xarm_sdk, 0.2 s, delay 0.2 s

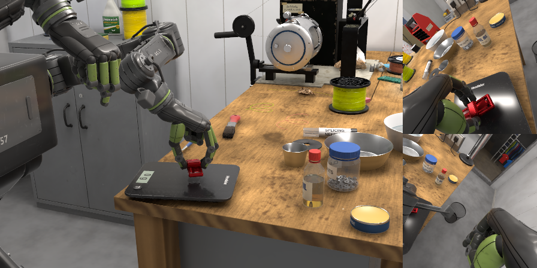R 447 -143 241, 0 0 -100, 100 0 0, 0, tips 21 44 80, 18 47 124, 6 44 74, -10 40 66, -22 39 60. L 522 45 58, 1 1 -100, -86 -51 -1, 25, tips 15 -27 124, 24 -67 125, 7 -67 125, -10 -43 56, -22 -42 51. Camera 947 -853 483, -39 86 -34, 92 40 -4
right.set_servo_cartesian([446.6, -142.8, 240.7, -179.9, -0.1, 89.9])
right.set_gripper_position(0)
right.move_thumb(21.0, 43.8, 80.4)
right.move_index(17.6, 46.8, 124.2)
right.move_middle(6.0, 43.7, 74.2)
right.move_ring(-10.1, 40.2, 65.8)
right.move_little(-22.2, 38.7, 59.9)
left.set_servo_cartesian([521.8, 45.4, 57.8, -179.2, 0.2, -59.2])
left.set_gripper_position(223)
left.move_thumb(15.0, -26.8, 124.2)
left.move_index(23.9, -67.0, 124.9)
left.move_middle(6.5, -66.9, 125.2)
left.move_ring(-10.4, -43.0, 55.6)
left.move_little(-22.0, -41.6, 50.7)

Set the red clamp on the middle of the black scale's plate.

right.set_servo_cartesian([446.2, -142.3, 240.6, -179.9, 0.0, 89.9])
right.move_thumb(21.0, 43.8, 80.3)
right.move_index(17.5, 48.3, 125.0)
right.move_middle(5.8, 43.1, 74.4)
right.move_ring(-10.2, 40.2, 65.7)
right.move_little(-21.8, 38.4, 60.7)
left.set_servo_cartesian([521.7, 43.9, 54.2, -179.4, -0.2, -59.8])
left.set_gripper_position(91)
left.move_thumb(16.0, -40.5, 120.7)
left.move_index(23.1, -61.1, 123.3)
left.move_middle(6.0, -60.5, 122.6)
left.move_ring(-10.7, -43.3, 55.4)
left.move_little(-21.5, -41.5, 50.7)
